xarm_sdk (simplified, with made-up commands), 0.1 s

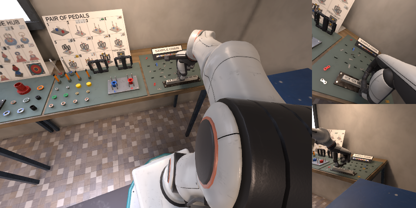R 501 -215 36, 2 -3 -100, 95 -31 3, 0, tips 24 56 154, 26 75 157, 9 62 95, -14 58 86, -29 55 78. Base. Camera 11 110 510, 59 -21 -78, -36 -93 -1
arm.set_servo_cartesian([501.2, -214.5, 35.6, 178.1, 1.1, 71.7])
arm.set_gripper_position(0)
arm.move_thumb(24.4, 56.4, 154.2)
arm.move_index(26.5, 75.0, 156.5)
arm.move_middle(9.1, 62.0, 95.4)
arm.move_ring(-13.7, 57.7, 85.7)
arm.move_little(-29.3, 54.9, 77.9)
base.move(0.0, 0.0, 0.0)

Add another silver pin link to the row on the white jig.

arm.set_servo_cartesian([499.1, -213.5, 27.4, 177.7, 2.7, 71.7])
arm.move_thumb(24.7, 58.5, 153.2)
arm.move_index(27.2, 72.5, 155.0)
arm.move_middle(9.0, 62.0, 95.3)
arm.move_ring(-13.9, 58.0, 85.5)
arm.move_little(-28.5, 54.7, 77.7)
base.move(0.0, -0.1, 0.0)
